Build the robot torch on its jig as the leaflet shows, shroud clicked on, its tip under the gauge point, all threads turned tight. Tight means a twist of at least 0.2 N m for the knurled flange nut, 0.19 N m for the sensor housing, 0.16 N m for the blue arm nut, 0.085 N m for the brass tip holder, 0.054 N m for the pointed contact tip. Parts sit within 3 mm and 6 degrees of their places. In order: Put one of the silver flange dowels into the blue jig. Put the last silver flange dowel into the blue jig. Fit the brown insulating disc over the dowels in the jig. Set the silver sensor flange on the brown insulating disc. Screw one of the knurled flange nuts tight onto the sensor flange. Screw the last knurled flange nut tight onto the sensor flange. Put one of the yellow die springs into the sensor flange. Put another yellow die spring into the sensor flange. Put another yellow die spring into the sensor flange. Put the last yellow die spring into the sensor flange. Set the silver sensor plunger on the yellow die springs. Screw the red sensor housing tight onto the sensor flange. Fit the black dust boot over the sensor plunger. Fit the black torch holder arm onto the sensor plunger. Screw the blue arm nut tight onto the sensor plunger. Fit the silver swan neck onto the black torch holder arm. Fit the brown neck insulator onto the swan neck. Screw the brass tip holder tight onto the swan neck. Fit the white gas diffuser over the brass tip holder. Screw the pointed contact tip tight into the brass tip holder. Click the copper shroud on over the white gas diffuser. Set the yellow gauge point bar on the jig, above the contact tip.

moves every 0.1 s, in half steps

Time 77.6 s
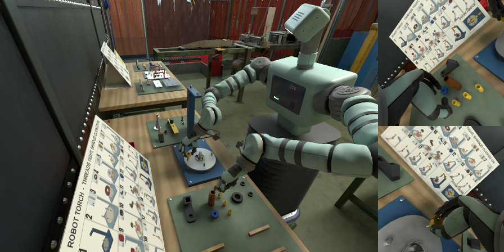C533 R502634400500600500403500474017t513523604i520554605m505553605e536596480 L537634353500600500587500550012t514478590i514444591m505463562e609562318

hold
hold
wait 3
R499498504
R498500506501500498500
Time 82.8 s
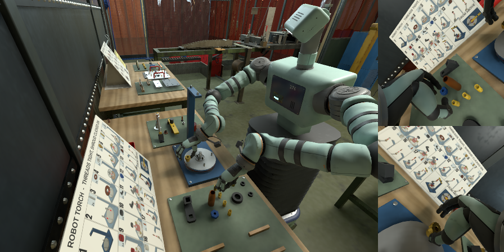C533 R499637397480598495405480474042t508508604i520563605m506563605e537600481 L537633353500600500587500550012t514478590i514444591m505463562e609562318

R479496485t508504501
R473498498t506508501
R471498513t503511500
R480498525t499512499
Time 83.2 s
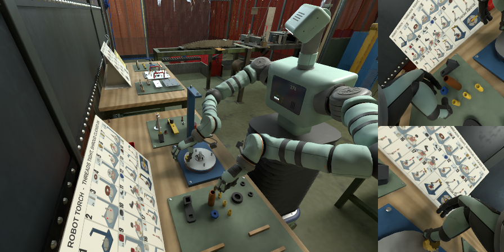C533 R494637396480598495405480475040t522510605i520563605m506563605e537598479 L537634353500600500587500550012t514478590i514444591m505463562e609562318

R488498534t496512499
R499498536t491510499
R509496533t485506500e494500526
R522496523t485497501
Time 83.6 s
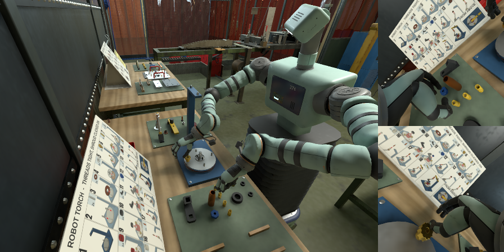C533 R494637402480598495405479475021t518529602i520563605m506563605e536599485 L536634353500600500587500550012t514478590i514444591m505463562e609562318

R528498510t487490502
R529498493t491486502
R524500481t495485502
R512500476t500486501
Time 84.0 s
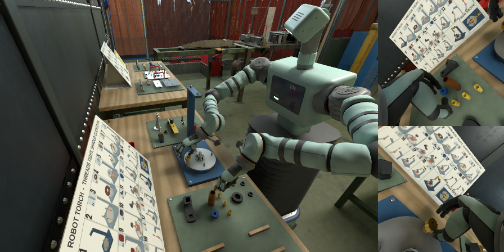C533 R499638400480598495406479475034t503517604i520563605m506563605e537600484 L537633354500600500587500550012t514478590i514444591m505463562e609562318

R499498473t504490501
R487498479t508495501
R479498488t510500501
R474498500t510506501
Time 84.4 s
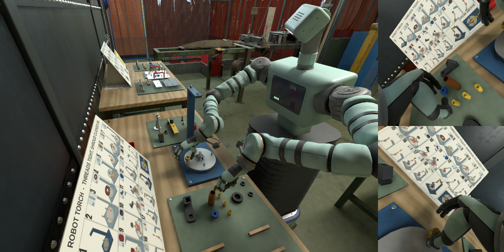C533 R497638396481598495405480474049t510502604i520563605m506563605e537599479 L537633353500600500587500550012t514478590i514444591m505463562e609562318

R473498511t508511501
R477500522t503515500
R485500531t498518500
R495500535t493519500e493498528
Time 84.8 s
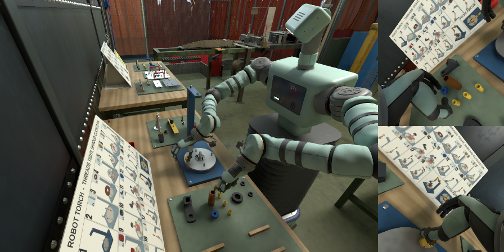C533 R494638399481598494405480475043t528508604i520563605m506563605e536599482 L537634353500600500587500550012t514478590i514444591m505463562e609562318

R506498533t489516499
R514498527t483515499
R518498520t479512499
R518496510t476507499
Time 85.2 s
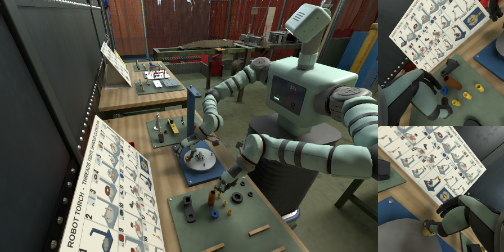C533 R497638400481598494405480475030t531520603i520563605m506563605e536600485 L537634353500600500587500550012t514478590i514444591m505463562e609562318

R514496499t475504499
R503496490t478504498
R493498484t483506497
R480498484t488507497
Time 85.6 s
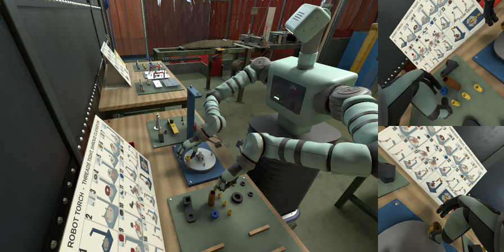C533 R499638397481598495405480475039t507512604i520563605m506563605e538600481 L537633354500600500587500550012t514478590i514444591m505463562e609562318

R472498490t493509498
R467498502t497514499
R466500513t501520499
R468500526t502525499
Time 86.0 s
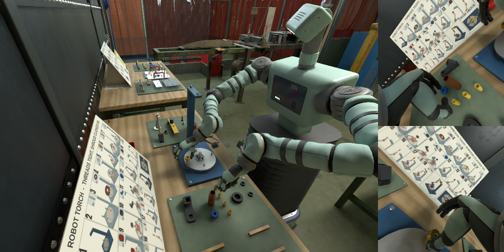C533 R496637397481598495405480475052t508498604i520563605m506563605e537598479 L537633353500600500587500550012t514478590i514444591m505463562e609562318

R473502532t502531498e488494527
R485504534t499535496
R497502529t501538495
R517498514t506523495
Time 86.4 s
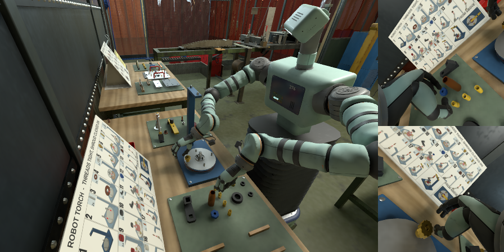C533 R494639402481598495405480475020t508531601i520563605m506563605e536599485 L536634353500600500587500550012t514478590i514444591m505463562e608562318

R530494504t504494502
R530492491t504484504
R521496484t503482504
R513500475t506481504
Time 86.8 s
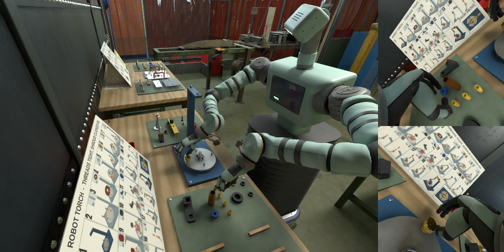C533 R498637401479598495406479475023t505527601i520563605m506563605e537600484 L537633354500600500587500550012t514478590i514444591m505463562e609562318

R506502471t509482503
R502504478t512485503
R500506487t517492502
Rt510499501
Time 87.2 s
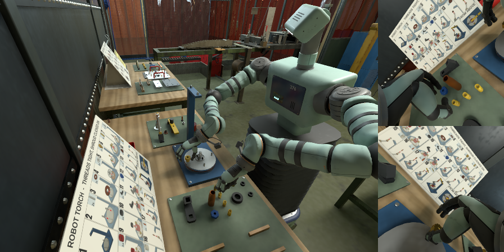C533 R499638397480598495406480474043t516508605i520563605m506563605e537600480 L537634353500600500587500550012t514478590i514444591m505463562e609562318

Rt501505500
Rt496507500
hold
R502496504
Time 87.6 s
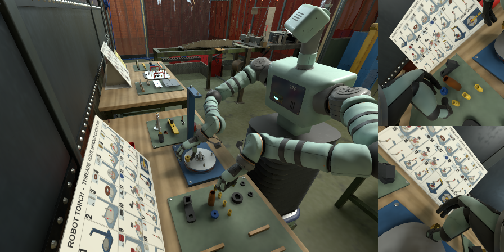C533 R499638397480598495406479475038t515512605i520563605m506563605e537600480 L537633353500600500587500550012t514478590i514444591m505463562e609562318

Rt497504499
hold
R499496504t497504499
hold
Rt496505499
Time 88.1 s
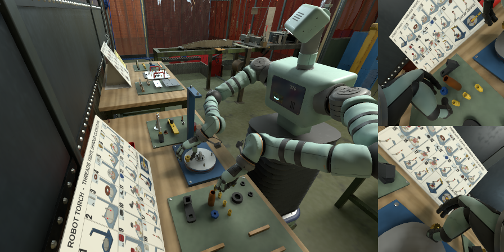C533 R499638397480598495405479475038t514513605i520563605m506563605e537600481 L537633353500600500587500550012t514478590i514444591m505463562e609562318

R493496502
R484496497t496506499
R476496498t495508499
R471498507
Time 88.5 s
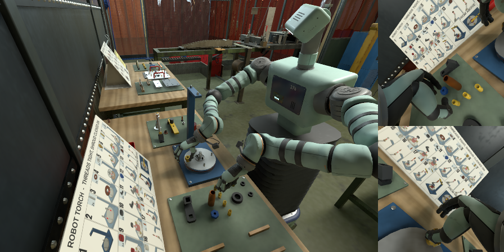C533 R496638396480598495405480475041t516510604i520563605m506563605e537599479 L537633353500600500587500550012t514478590i514444591m505463562e609562318

R474498520t494511499e490488512
R481498533t491512499e489492522
R492498538t488511499e493500528
R501498540t483510499
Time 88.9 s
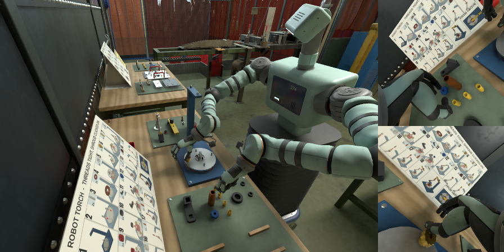C533 R493638400480598495405479476025t522525603i520563605m506563605e536598483 L537634353500600500587500550012t514478590i514444591m505463562e609562318

R515498533t481502500
R529498516t486495500
R528496497t499492501
R524498483t504492501
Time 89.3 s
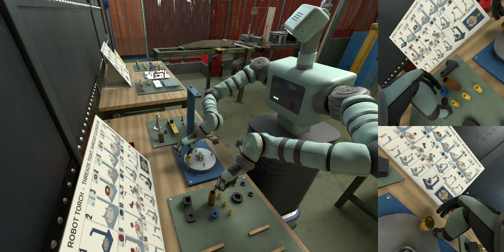C533 R498638402480598494405479475031t507520604i520563605m506563605e536600486 L537633354500600500587500550012t514478590i514444591m505463562e609562318

R513498477t507494501
R502498476t505496501
R495498478t507499500
R483498483t508503500
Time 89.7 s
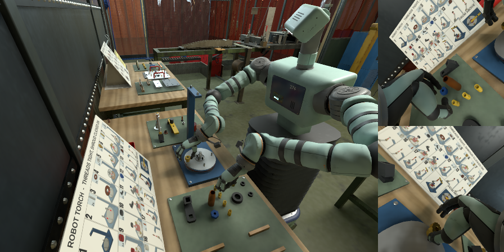C533 R499638398480598495405480475041t509509605i520563605m506563605e537600481 L537633353500600500587500550012t514478590i514444591m505463562e609562318

R475496493t507506500
R472498506t504510500
R475498518t500512500
R482496529t496512499e491492521
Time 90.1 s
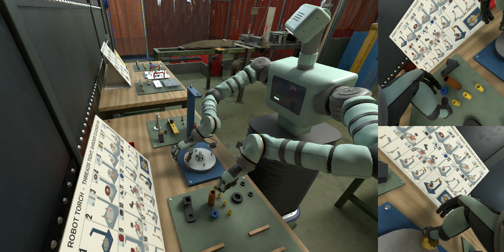C533 R494638397481598495405480475039t525512605i520563605m506563605e537598480 L537634353500600500587500550012t514478590i514444591m505463562e609562318

R493496533t492510499e491496526
R505496535t487508499e496502527
R515494533t481504500
R525494523t481495502
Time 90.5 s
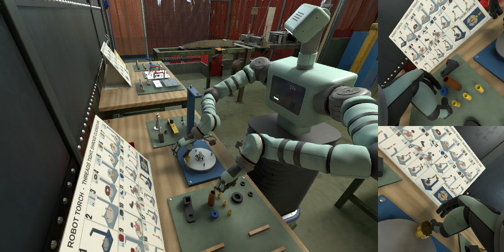C533 R495638403480598495405479475021t517530601i520563605m506563605e536599486 L536634353500600500587500550012t514478590i514444591m505463562e609562318

R531498510501494496500t485488502
R526500503505488488500t490487502
R516502500505484484500t497490501
R508502494507482482500t504495501
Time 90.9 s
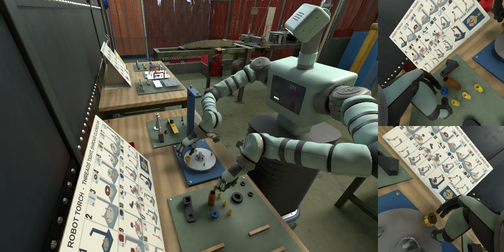C533 R500639403489599496407488466035t506516604i520563605m506563605e535599488 L537633353500600500587500550012t514478590i514444591m505463562e609562318

R508500491507482482500t507498501
R510498490505482484500
R509498495503486487500t503500500
hold
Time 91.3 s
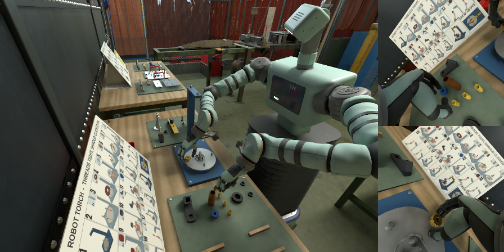C533 R502639401500600499411500455036t512515605i520563605m506563605e534596486 L537633353500600500587500550012t514478590i514444591m505463562e609562318

R503496503501498498500
hold
hold
R500498503
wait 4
R502498501
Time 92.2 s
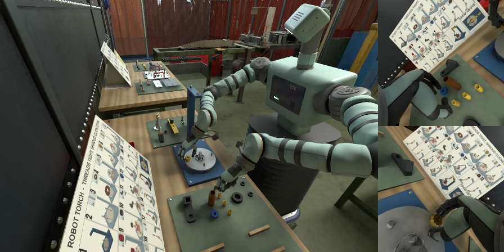C533 R502640401500600500411500455036t513515605i520563605m506563605e534596486 L537633353500600500587500550012t514478590i514444591m505463562e609562318

R501498498
hold
hold
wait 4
R502496504500502500500t500505500i500494500m500495500
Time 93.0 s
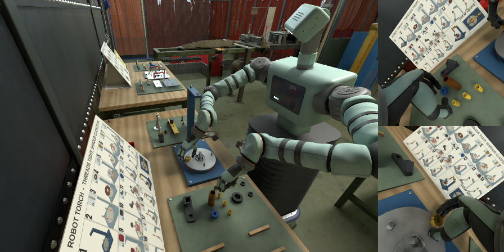C533 R502640401500600500411500455036t513515605i520563605m506563605e534596486 L537633353500600500587500550012t514478590i514444591m505463562e609562318

R502496504500504500500
R502498501500504500500t500505500i500494500
R502498501500504500500t500505500i500494500m500495500
R502496501500504500500t500504500i500494500m500495500
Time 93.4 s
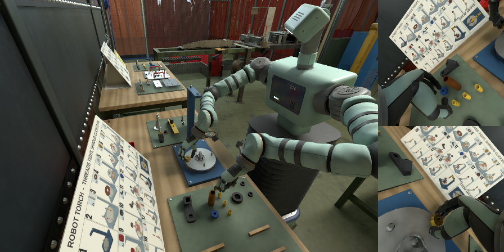C533 R502640401500600500410500457026t513520605i520558606m506558605e535596485 L537633353500600500587500550012t514478590i514444591m505463562e609562318

R503496503500506500500t500505500i500499500m500495500
Rt500505500m499500500
R503498503499508502500t500505500m500501500
R503496503499524502500t501509497i498490498m499494498
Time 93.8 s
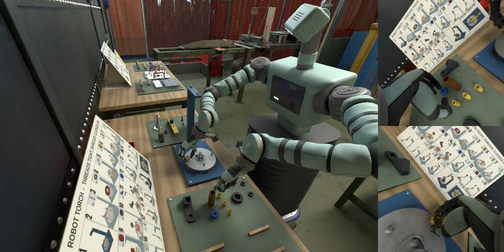C533 R502640401500600500408500462020t512524605i521557606m505557606e535597484 L537633353500600500587500550012t514478590i514444591m505463562e609562318

R502496501500542500500t502520492i498485495m500487495e508502465
R502498501500550500500t504528487i497480493m499483492
R502496501500552500500m499485493
R503496503500552500500
